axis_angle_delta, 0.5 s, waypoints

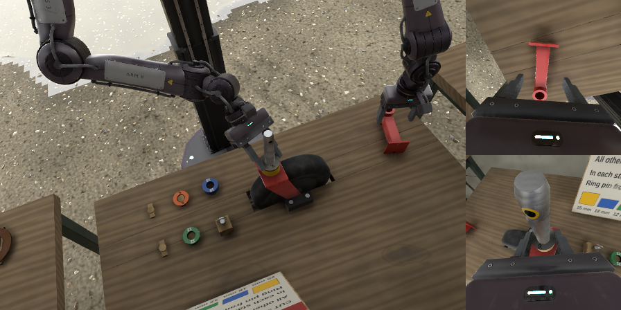R 477 16 923, 70 21 -68, 28 -96 0, 46. L 458 437 815, 0 0 -100, -39 -92 0, 80. Base. Camera 858 -140 1614, -53 10 -84, 38 92 -13

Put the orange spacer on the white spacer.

right position: 0.0 0.0 -0.4; rotation: -0.20 0.98 -0.08 0.1; gripper: 7.0
left position: 0.0 0.0 0.0
base: 0.0 0.0 0.0
